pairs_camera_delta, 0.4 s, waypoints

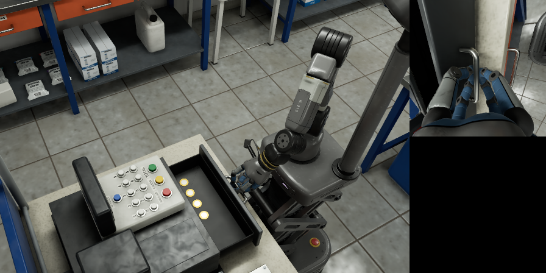R 96 153 1257, -59 60 54, 77 61 17, 8, tips 0 -14 125, 6 0 124, 0 7 125, -9 0 125. Camera 1091, 3 -64 -77

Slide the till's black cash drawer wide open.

position x=+46 y=-19 z=+19 rotation rx=+4.5 ry=+7.3 rz=-5.4 grip=-8 thumb thumb_x=+0 thumb_y=+30 thumb_z=-21 index index_x=-35 index_y=+0 index_z=-34 middle middle_x=+0 middle_y=-34 middle_z=-32 ring ring_x=+35 ring_y=+0 ring_z=-32
